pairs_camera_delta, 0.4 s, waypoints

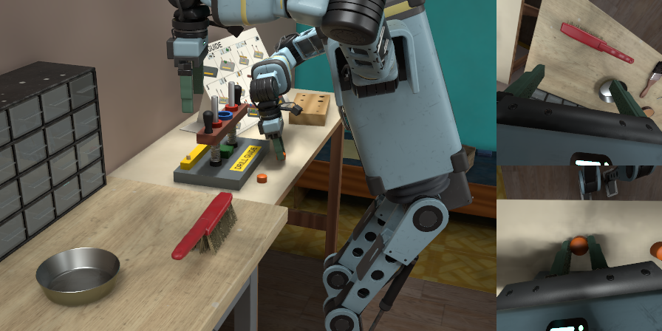R 100 -36 1969, 25 90 35, -13 39 -91, 28. L -108 -135 1264, 0 92 40, -10 40 -91, 110. Base. Camera 786, 0 -92 -40

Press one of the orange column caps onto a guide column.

R: position x=-10 y=-148 z=-62 rotation rx=-0.1 ry=+17.4 rz=+7.3 grip=-28 | L: position x=+0 y=+0 z=+0 | base forward=+0 left=+0 turn_left=+0.0
